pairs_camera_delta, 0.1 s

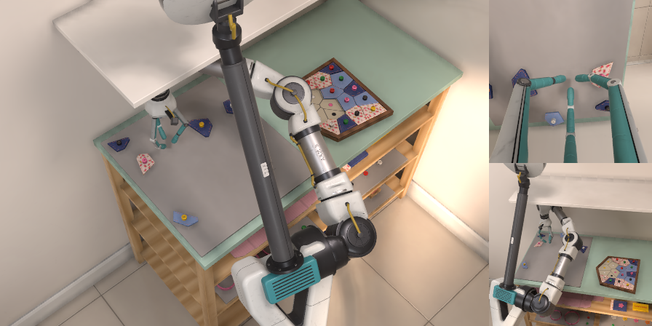R -227 -66 1747, 1 58 81, -100 5 -3, 23, tips 0 -18 199, 16 9 199, -15 9 199. Base. Camera 1445, 0 -58 -81

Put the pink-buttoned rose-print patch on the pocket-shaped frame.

position x=-54 y=+32 z=-15 rotation rx=+0.1 ry=-0.3 rz=+0.1 grip=+1 thumb thumb_x=+0 thumb_y=+0 thumb_z=+0 index index_x=+0 index_y=+0 index_z=+0 middle middle_x=+0 middle_y=+0 middle_z=+0 | base forward=+0 left=+0 turn_left=+0.0
